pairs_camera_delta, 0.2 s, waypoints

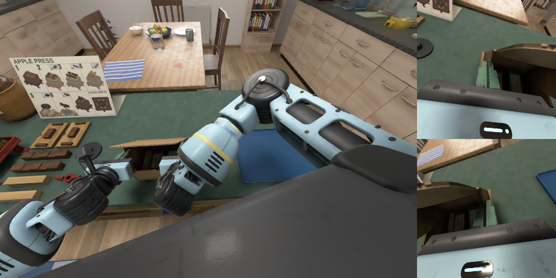R -88 41 504, -5 -42 91, 100 -2 5, 2. L -289 51 495, -6 -43 90, 100 -8 4, 2. Base. Head -19 54. Camera 577, 0 -59 -81

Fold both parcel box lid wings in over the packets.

R: position x=+1 y=-8 z=-3 rotation rx=-4.5 ry=+0.1 rz=-3.2 grip=+2 | L: position x=-1 y=-9 z=-3 rotation rx=-4.5 ry=+0.3 rz=+2.9 grip=+2 | base forward=+0 left=+0 turn_left=+0.0 | head pan=+0.1 tilt=+0.0
